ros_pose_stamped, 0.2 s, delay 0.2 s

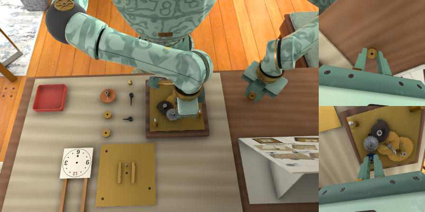R 537 43 97, -1 -1 -100, -100 -1 1, 11. L 461 280 38, 1 0 -100, 68 73 1, 26. Base. Camera 818 -17 706, -44 -2 -90, 2 100 -3
right_pose: {position: {x: 0.5371, y: 0.0429, z: 0.0969}, orientation: {x: 0.711, y: -0.703, z: -0.001, w: 0.004}}
right_gripper: {position: 0.0108}
left_pose: {position: {x: 0.4614, y: 0.2802, z: 0.0384}, orientation: {x: 0.368, y: 0.930, z: 0.002, w: 0.004}}
left_gripper: {position: 0.0258}
base: {forward: 0.0000, left: 0.0000, turn_left: 0.000}

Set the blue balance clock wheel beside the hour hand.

right_pose: {position: {x: 0.5483, y: -0.0054, z: 0.1463}, orientation: {x: 0.712, y: -0.702, z: -0.001, w: 0.004}}
right_gripper: {position: 0.0000}
left_pose: {position: {x: 0.4613, y: 0.2801, z: 0.0386}, orientation: {x: 0.368, y: 0.930, z: 0.002, w: 0.004}}
left_gripper: {position: 0.0000}
base: {forward: 0.0000, left: 0.0001, turn_left: 0.000}
